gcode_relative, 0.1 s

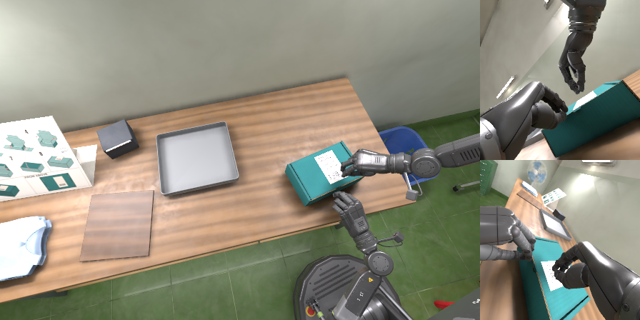R 495 -39 113, 22 26 -94, 61 72 34, 0, tips 15 45 123, 24 53 126, 6 54 125, -10 43 57, -22 42 52. L 441 23 91, 85 -1 -53, -53 0 -85, 0, tips 15 -41 124, 24 -50 125, 6 -50 125, -10 -41 61, -21 -41 55. Base. Camera 342 415 910, 40 -16 -90, -42 -91 -3

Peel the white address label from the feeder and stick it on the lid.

T1 G91 G1 X1.3 Y-18.7 Z6.7 A0.0 B0.0 C0.0 S43.9
T1 M100 (thumb) 0.0 -6.1 -0.1
T1 M100 (index) -1.3 5.8 -0.4
T1 M100 (middle) -0.1 4.9 -0.4
T1 M100 (little) -0.2 0.4 1.0
T2 G91 G1 X3.5 Y18.1 Z11.7 A0.2 B1.1 C-1.5 S5.7
T2 M100 (thumb) -0.1 10.5 1.1
T2 M100 (index) 0.9 -8.1 0.5
T2 M100 (middle) 0.5 -10.6 0.6
T2 M100 (ring) 0.1 0.1 1.5
T2 M100 (little) -0.2 0.3 1.4
